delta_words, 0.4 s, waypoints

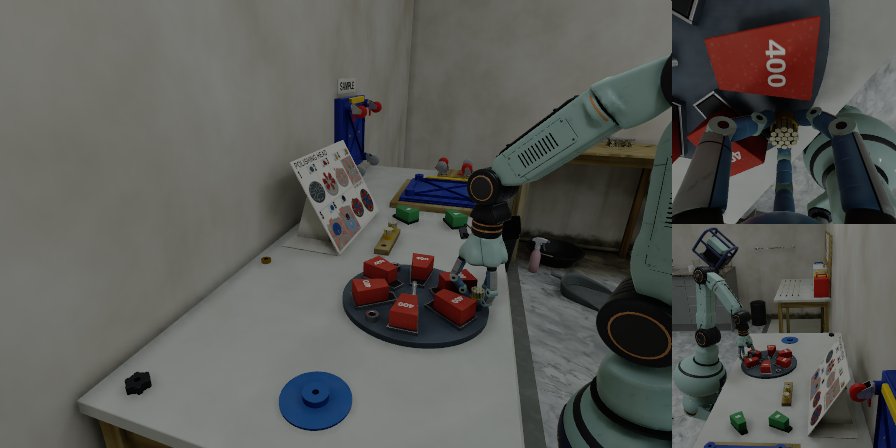R 307 456 733, 0 100 0, 94 -1 -35, 25, tips 0 -20 145, 17 10 146, -18 11 146. Base. Camera 499, 0 36 93, 100 0 0

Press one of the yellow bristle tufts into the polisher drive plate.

R down 11 close 15t500523488i471485481m528484481 B500500500
